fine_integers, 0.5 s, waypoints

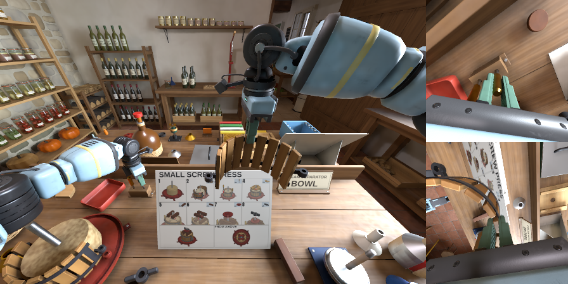R 502 -103 423, 1 -1 -100, 100 1 1, 9. L 619 341 100, 1 0 -100, -71 -70 -1, 15. Base. Camera 168 0 635, 83 0 -57, 0 -100 0
50174,-10270,42302,22038,22231,-20,859,61936,34072,9970,-28929,12078,-76,1525,0,0,0

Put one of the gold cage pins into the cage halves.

50135,-10256,42384,22049,22244,-51,40,60521,33790,17979,-28599,12843,-66,0,0,3,1
